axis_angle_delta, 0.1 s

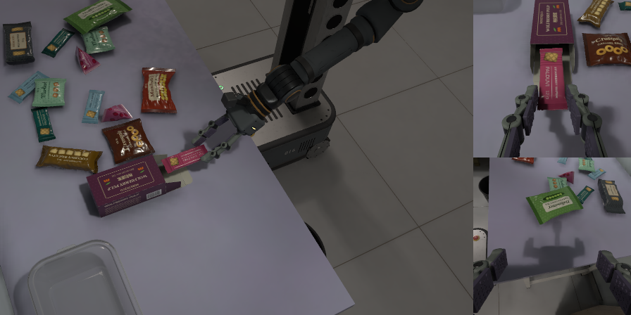R 497 -312 159, 27 74 -61, 96 -24 13, 106. L 520 461 71, 78 -1 -62, 0 -100 1, 36. Camera 853 1053 1049, -33 -46 -83, -88 45 10

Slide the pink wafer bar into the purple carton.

right position: 0.0 0.0 0.0
left position: 2.2 0.0 -3.4; rotation: 0.89 -0.45 -0.04 0.5; gripper: 3.4
